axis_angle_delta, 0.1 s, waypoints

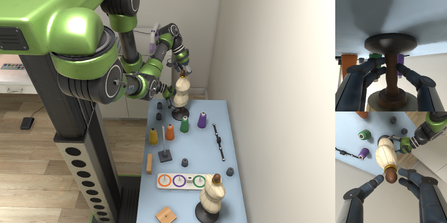R 330 374 1118, 13 24 -96, -67 73 10, 31, tips 0 -25 145, 12 24 147, -12 23 146. L 325 380 830, 59 -67 -45, 78 62 11, 19, tips 0 19 145, 12 -19 145, -12 -15 146. Base. Camera 281 -705 1977, -2 68 -74, 100 3 0

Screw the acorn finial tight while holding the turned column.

right position: 0.1 0.1 -0.1; rotation: 0.00 0.01 1.00 29.0; gripper: 3.1; thumb: 0.0 0.0 0.0; index: 0.0 -0.1 0.0; middle: 0.0 -0.1 0.0
left position: -0.1 0.1 0.1; rotation: 0.41 -0.91 0.08 0.2; gripper: 0.4; thumb: 0.0 -2.6 -1.2; index: 0.0 2.0 -0.8; middle: 0.0 1.8 -0.8
base: 0.0 0.0 0.0
